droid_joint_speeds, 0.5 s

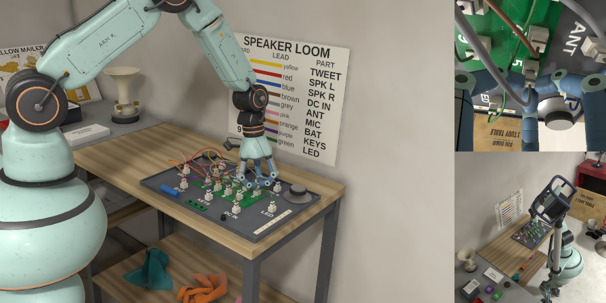R joints 22 43 100 -16 30 12, 464 -244 36, -1 -18 -98, 94 -33 5, 8, tips 0 -14 133, 8 9 133, -9 5 131. Torso joints 306. Base. Camera -412 -900 603, 69 61 -39, 67 -74 2

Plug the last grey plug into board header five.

[0.13, 0.04, -0.11, 0.61, 0.14, -0.74, 1.00, 0.000, 0.000, 0.000, 0.000, 0.000, 0.000, 0.000, 0.000, 0.000, 0.000, 0.000, 0.000, 0.000]
